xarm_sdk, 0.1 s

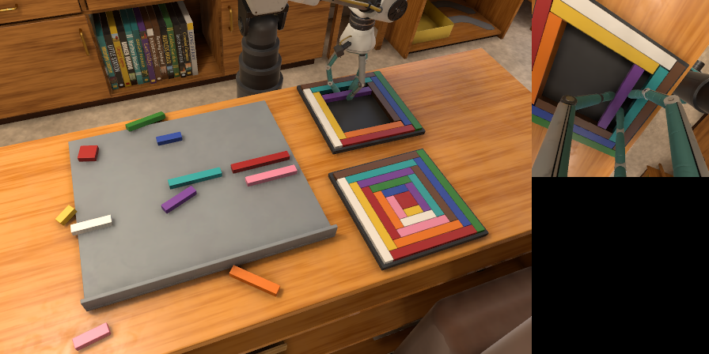R 360 118 23, 0 1 -100, -100 3 0, 28, tips 0 -17 200, 19 11 200, -19 11 200. Base. Camera 1135 -414 776, -58 24 -78, 33 94 4
arm.set_servo_cartesian([360.3, 118.5, 23.0, -179.8, 0.5, -91.5])
arm.set_gripper_position(136)
arm.move_thumb(0.0, -17.3, 200.4)
arm.move_index(19.0, 10.9, 200.1)
arm.move_middle(-19.2, 10.7, 200.3)
base.move(0.0, 0.0, 0.0)

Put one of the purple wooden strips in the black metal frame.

arm.set_servo_cartesian([360.4, 119.0, 19.8, -179.7, 0.7, -91.5])
arm.set_gripper_position(65)
arm.move_thumb(0.0, -8.6, 197.8)
arm.move_index(18.2, 4.7, 199.2)
arm.move_middle(-17.7, 4.4, 199.3)
base.move(0.0, -0.3, 0.0)
